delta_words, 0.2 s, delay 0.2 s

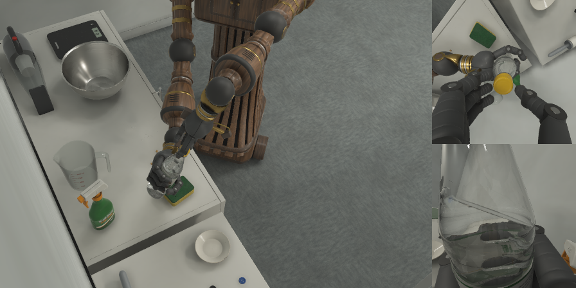R -93 1264 729, -15 -26 -95, -88 -39 25, 0, tips 0 -30 142, 23 -16 122, 0 -16 122, -23 -16 122. L -31 1160 800, -41 90 -16, -20 -25 -95, 36, tips 0 27 145, 23 -27 147, 0 -26 147, -23 -23 146. Camera 1473, 5 82 58, 100 -6 0

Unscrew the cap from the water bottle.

R up 1 tipaway 0t500505499i500493491m500493491r500493491 L right 3 up 1 open 1t500501500i500499500m500500500r500497500
